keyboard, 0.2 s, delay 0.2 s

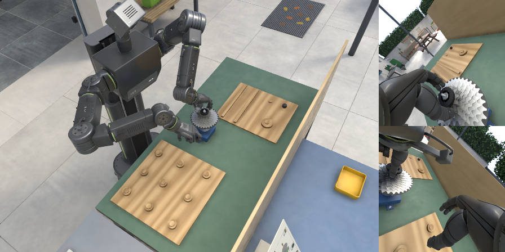R -49 1047 769, 0 100 0, 100 0 -4, 60, tips 12 3 105, 20 76 105, 5 76 105, -8 34 55, -18 33 50. L 22 1082 958, 2 100 2, -76 2 -64, 48, tips 13 -9 105, 20 -69 105, 5 -70 106, -9 -34 55, -18 -33 50. Base. Camera 1259, -3 78 63, 100 4 0

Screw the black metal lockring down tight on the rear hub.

R> x1 L> x11 thumb 0 -2 0 index 0 3 0 middle 0 3 0
